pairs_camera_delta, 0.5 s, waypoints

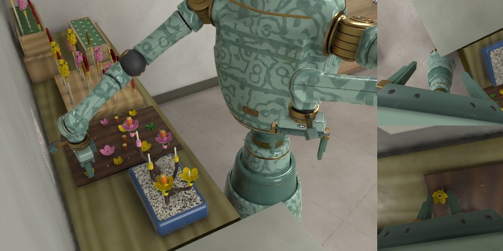R -349 157 1295, 6 78 63, -51 -51 69, 34. L 284 69 982, 6 78 63, -97 -11 22, 110. Base. Camera 949, -6 -77 -63

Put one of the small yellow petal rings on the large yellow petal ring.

R: position x=+0 y=-39 z=-34 rotation rx=-0.1 ry=+0.0 rz=+0.1 grip=-3 | L: position x=+0 y=+0 z=+0 | base forward=+0 left=+0 turn_left=+0.0
